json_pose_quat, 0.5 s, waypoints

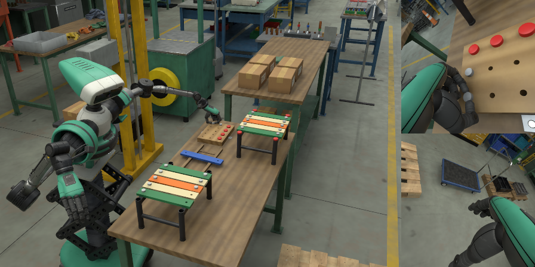R 286 -577 305, 0 1 -100, 70 -71 0, 96, tips 15 -12 123, 21 106 124, 4 106 125, -13 107 122, -28 104 102. L 506 672 24, 1 0 -100, -97 -25 -1, 7, tips 18 -30 106, 18 -61 108, 7 -43 74, -10 -40 66, -21 -39 60. Base. Camera 948 -1514 1179, -21 85 -48, 97 23 -2
{"right": {"position": [0.286, -0.577, 0.305], "rotation": [0.003, -0.926, -0.378, -0.003], "gripper": 0.096, "thumb": [0.015, -0.012, 0.123], "index": [0.021, 0.106, 0.124], "middle": [0.004, 0.106, 0.125], "ring": [-0.013, 0.107, 0.122], "little": [-0.028, 0.104, 0.102]}, "left": {"position": [0.506, 0.672, 0.024], "rotation": [0.002, -0.792, 0.611, -0.003], "gripper": 0.007, "thumb": [0.018, -0.030, 0.106], "index": [0.018, -0.061, 0.108], "middle": [0.007, -0.043, 0.074], "ring": [-0.010, -0.040, 0.066], "little": [-0.021, -0.039, 0.060]}, "base": [0.000, 0.000, 0.000]}

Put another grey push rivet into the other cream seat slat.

{"right": {"position": [0.286, -0.576, 0.305]}, "left": {"position": [0.506, 0.672, 0.026], "rotation": [0.001, -0.792, 0.611, -0.003], "gripper": 0.000, "thumb": [0.018, -0.037, 0.104], "index": [0.019, -0.054, 0.105], "middle": [0.007, -0.043, 0.069], "ring": [-0.010, -0.040, 0.061], "little": [-0.020, -0.039, 0.055]}, "base": [0.000, 0.000, 0.001]}
